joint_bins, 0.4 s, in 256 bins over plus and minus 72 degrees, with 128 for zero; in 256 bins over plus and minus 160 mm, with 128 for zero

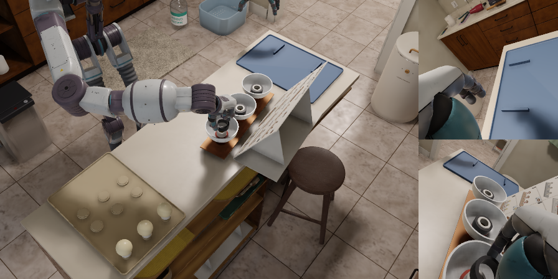R joints 96 18 -70 71 99 -74 -50, 783 90 133, -1 0 -100, -12 99 0, 28, tips 22 25 153, 22 92 154, 9 56 79. L joints 119 119 -95 137 55 -77 66, 382 612 195, 0 0 -100, -71 -71 0, 119, tips 22 22 148, 30 -138 149, 6 -138 150. Torso joints 492. Camera 1558 -551 1267, -50 38 -78, 60 80 0

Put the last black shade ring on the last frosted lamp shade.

128 129 126 128 129 130 127 27 128 128 128 128 128 128 128 128 128 128 128 128 128 128 128 128 255 128 128 128 128 128 128 128 128 128 128
